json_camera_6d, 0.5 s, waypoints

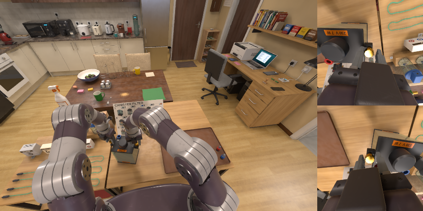R -150 252 790, 0 72 69, -98 16 -16, 37. L -322 237 802, 0 73 68, -96 -18 20, 37. Base. Camera 1687, 0 -72 -69
{"right": {"position": [-0.150, 0.252, 0.790], "rotation": [0.222, 0.674, -0.705, -0.975, 0.156, -0.158], "gripper": 0.037}, "left": {"position": [-0.322, 0.237, 0.802], "rotation": [-0.267, 0.657, -0.705, -0.964, -0.179, 0.199], "gripper": 0.037}, "base": [0.000, 0.000, 0.000]}

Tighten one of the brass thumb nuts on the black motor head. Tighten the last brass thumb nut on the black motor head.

{"right": {"position": [-0.150, 0.252, 0.790], "rotation": [0.499, 0.598, -0.628, -0.867, 0.344, -0.361], "gripper": 0.000}, "left": {"position": [-0.322, 0.237, 0.802], "rotation": [0.033, 0.680, -0.732, -0.999, 0.025, -0.022], "gripper": 0.000}, "base": [0.000, 0.000, 0.000]}
